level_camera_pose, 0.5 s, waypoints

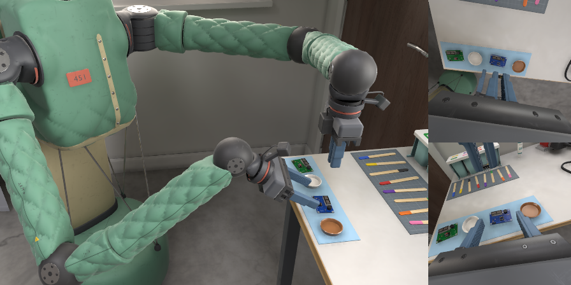R 219 611 717, 87 50 2, 2 0 -100, 70. L 264 517 715, 0 100 0, 3 0 -100, 9. Camera 658, 0 55 84, 100 0 0
R555653429587550502502500400070 L566629429500600500503500400009

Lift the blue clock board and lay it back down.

R562661430587550502503500400070 L566629429500600500503500400000
